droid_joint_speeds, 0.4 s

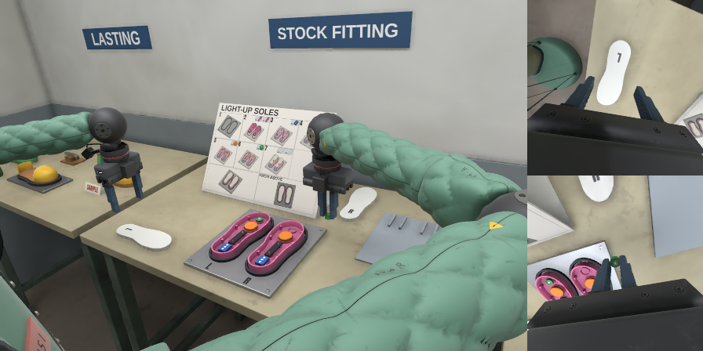R joints 88 12 -91 86 -92 88 -121, 785 161 79, 1 0 -100, 27 -96 0, 17. L joints 110 105 -107 138 88 -95 -34, 416 538 113, 0 0 -100, 92 38 0, 71. Torso joints 598. Base. Camera 191 -419 574, 52 74 -42, 79 -60 -8

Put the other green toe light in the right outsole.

[-0.03, -0.21, -0.02, 0.04, -0.03, -0.01, 0.33, 0.89, 0.00, 0.00, 0.00, 0.00, 0.00, 0.00, 0.01, 0.35, 0.000, 0.000, 0.000, 0.000]
